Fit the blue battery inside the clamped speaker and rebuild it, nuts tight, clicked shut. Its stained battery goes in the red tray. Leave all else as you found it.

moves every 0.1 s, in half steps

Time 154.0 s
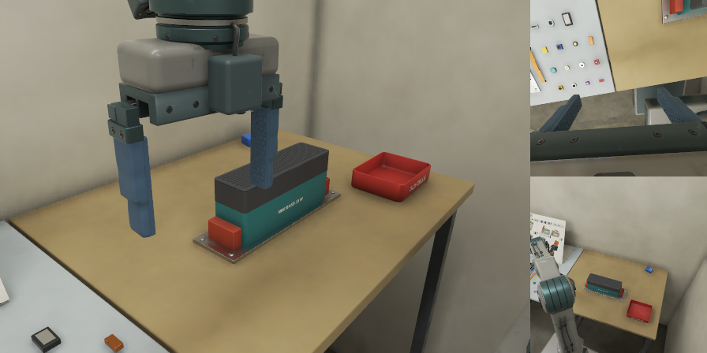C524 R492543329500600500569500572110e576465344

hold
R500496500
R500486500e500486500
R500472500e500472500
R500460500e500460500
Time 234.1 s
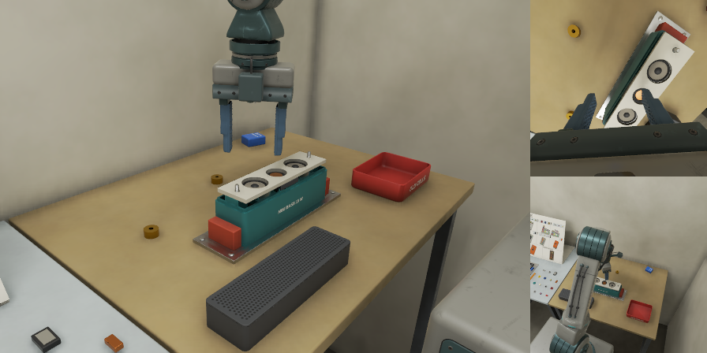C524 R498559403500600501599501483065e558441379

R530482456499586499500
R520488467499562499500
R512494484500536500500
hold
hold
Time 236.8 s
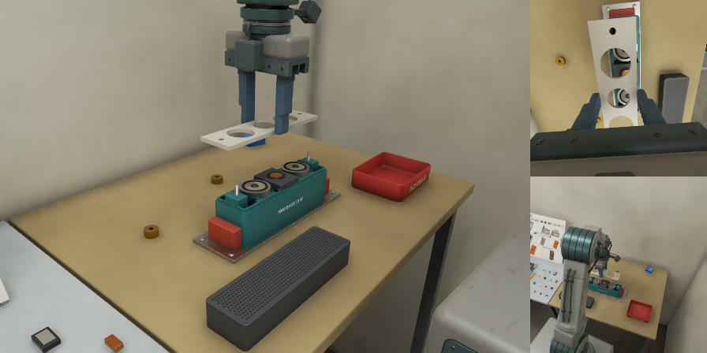C524 R498549400500600500579500438052e561436370

R386530517
R386544517
R386548514
R385548516
R386550517
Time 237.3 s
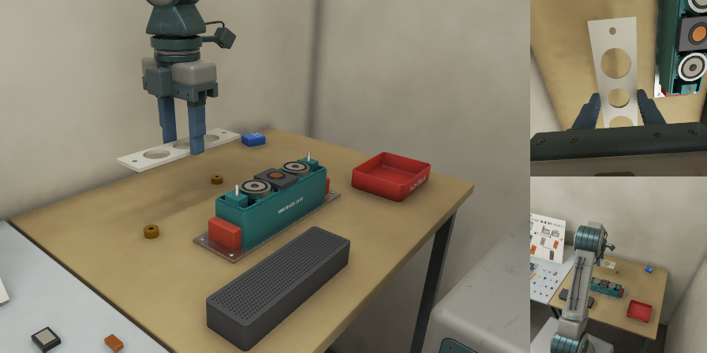C524 R467560404501600500579499438052e539453379

R390552515
R404570512
R425586510501498501500
R458586507
R486574503e478550512
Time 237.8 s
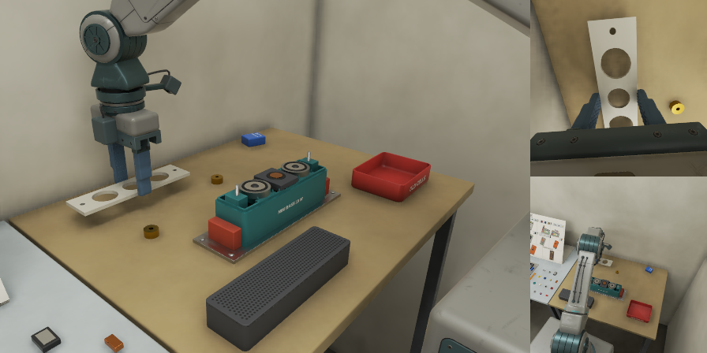C524 R448578406501600500579499439052e520477382

R500554503e491530513
R501534501
R500516500
hold
hold
R499502501
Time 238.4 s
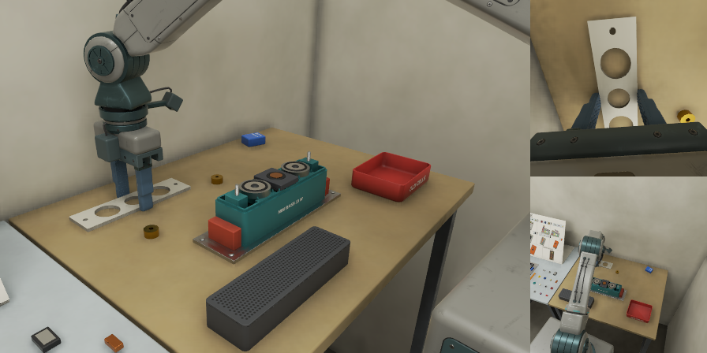C524 R448585407500600500579500439052e519481384

hold
hold
hold
R500500500
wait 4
R500500500500500500516
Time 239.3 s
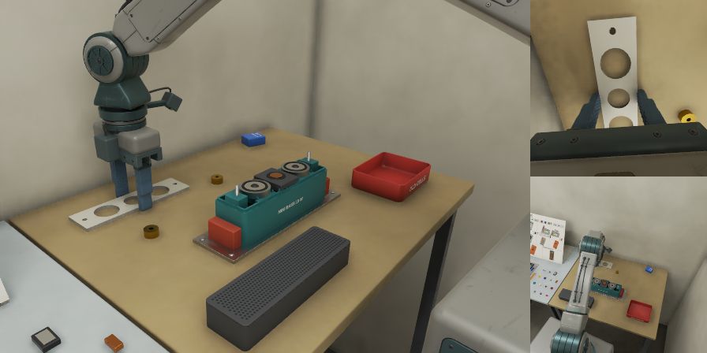C524 R448585407500600500579500439052e519481384

hold
hold
hold
R500490500
R503472500
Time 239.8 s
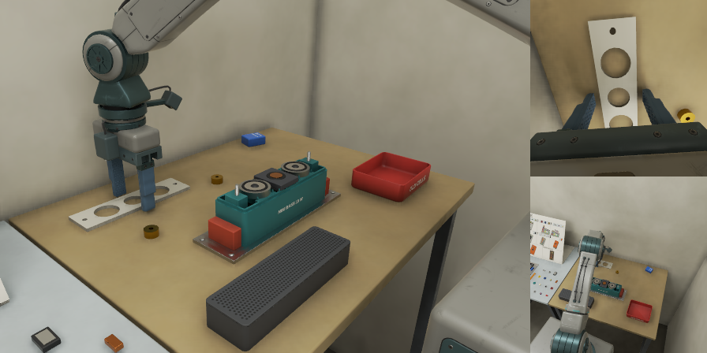C524 R448583407500600500579500439068e519480384

R515448498
R535426494
R563428491
R591452487
R607472485
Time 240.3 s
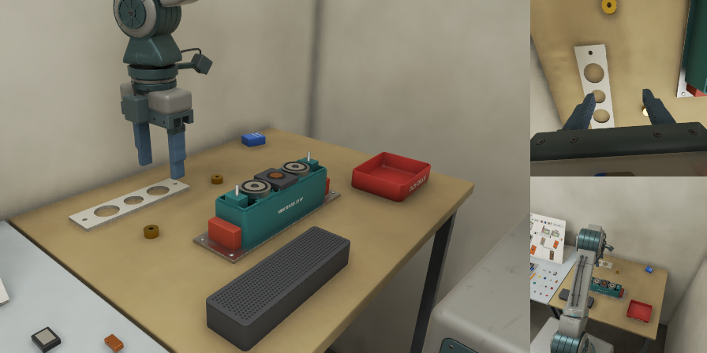C524 R464569405500600500579500439068e530463382

R613478485
R613480485
R613480485e573440489
R610480485
R606480486
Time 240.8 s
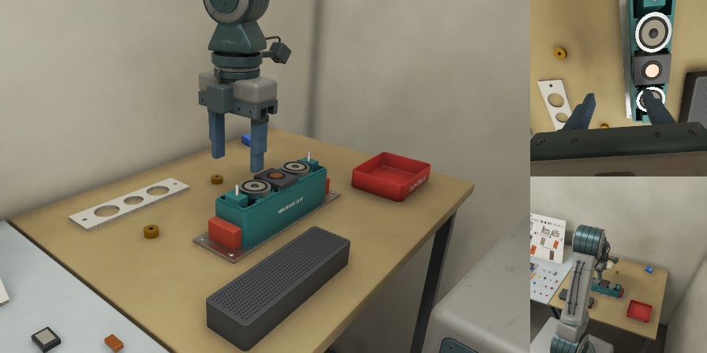C524 R494563401500600501579501439068e550445378

R589484487499500499497
R565490492
R539494496
hold
hold
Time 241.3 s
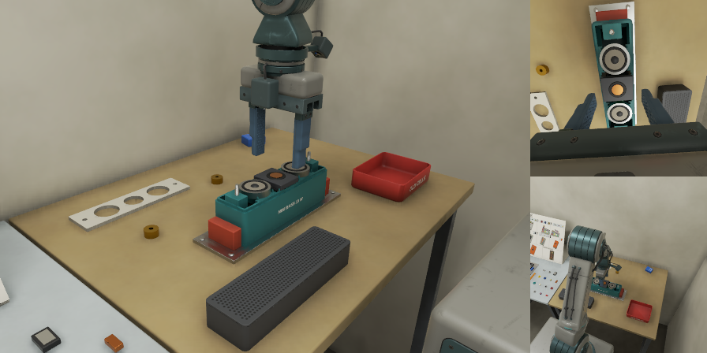C524 R506561399500600500579500439065e559438374

hold
hold
hold
hold
R500520500
R500540500
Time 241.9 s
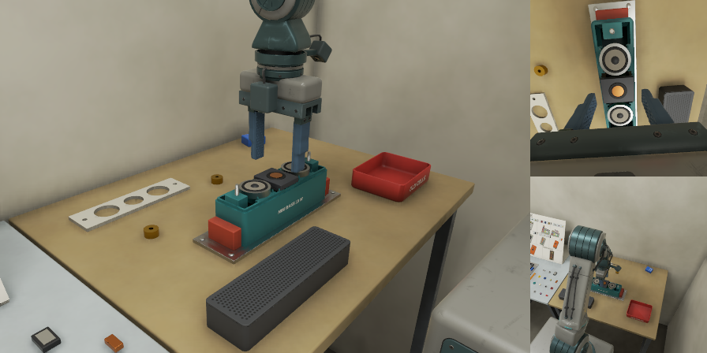C524 R506564399500600500579500439065e558439375

R499542501
R499530501
R500514500
hold
hold
R501500499500500500479
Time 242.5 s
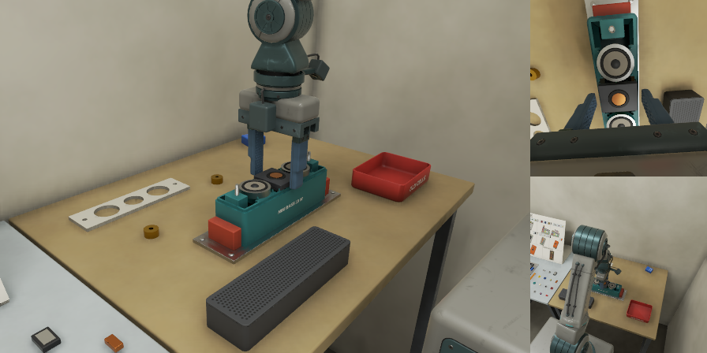C524 R506569400500600500579500439065e554442377

hold
R500500500
hold
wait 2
R500478500
R501452501
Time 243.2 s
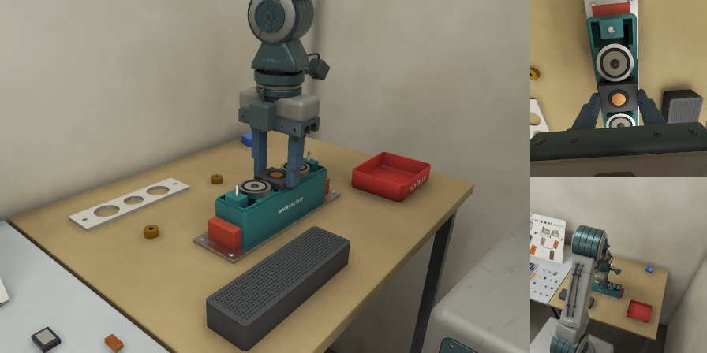C524 R506569400501600500579499439052e555441377

R499420504
R498410514
R492442550
R488488584
R484528605e477538569
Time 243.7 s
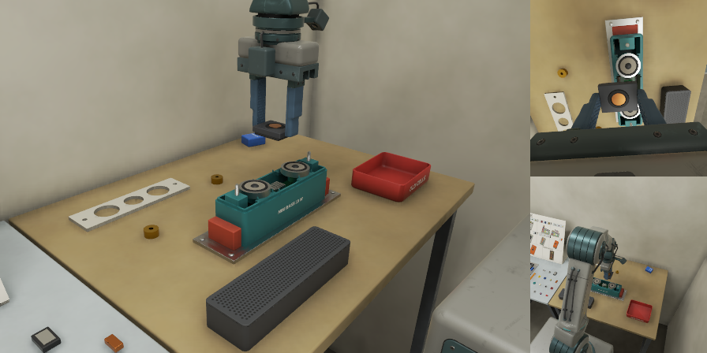C524 R504553409500600500579499439052e561438375

R483546607e472550577
R485554604e470556576
R485560601
R489576582
R491590560
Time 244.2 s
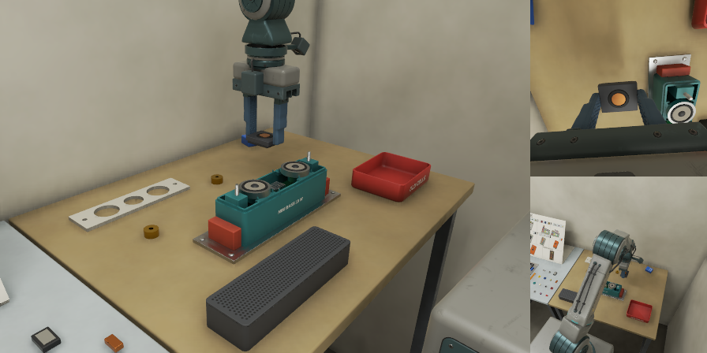C524 R500565434501600499579499439052e553453395

R495584531
R498568511
R500546500
R501530499
R501514499
